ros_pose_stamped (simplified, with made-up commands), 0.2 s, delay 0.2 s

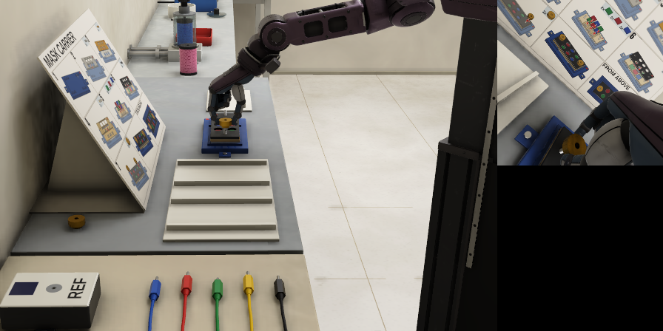R 95 -527 62, 0 0 -100, 71 -71 0, 12, tips 13 22 104, 12 57 105, 5 38 53, -8 36 48, -18 35 44. Base. Camera 1046 426 522, -67 -63 -38, -69 73 1
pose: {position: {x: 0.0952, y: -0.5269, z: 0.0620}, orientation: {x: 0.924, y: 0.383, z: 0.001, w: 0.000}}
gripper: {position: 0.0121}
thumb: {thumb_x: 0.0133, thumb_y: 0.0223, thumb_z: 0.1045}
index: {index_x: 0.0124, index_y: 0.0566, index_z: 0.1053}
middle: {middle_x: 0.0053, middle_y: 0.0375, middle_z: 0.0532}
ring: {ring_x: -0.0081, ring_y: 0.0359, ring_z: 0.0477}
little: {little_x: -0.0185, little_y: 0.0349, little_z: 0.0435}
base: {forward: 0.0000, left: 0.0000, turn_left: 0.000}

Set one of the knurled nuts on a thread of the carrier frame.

pose: {position: {x: 0.0978, y: -0.5264, z: 0.0614}, orientation: {x: 0.924, y: 0.383, z: 0.001, w: 0.000}}
gripper: {position: 0.0000}
thumb: {thumb_x: 0.0133, thumb_y: 0.0274, thumb_z: 0.1034}
index: {index_x: 0.0132, index_y: 0.0505, index_z: 0.1039}
middle: {middle_x: 0.0053, middle_y: 0.0375, middle_z: 0.0556}
ring: {ring_x: -0.0082, ring_y: 0.0355, ring_z: 0.0487}
little: {little_x: -0.0175, little_y: 0.0338, little_z: 0.0448}
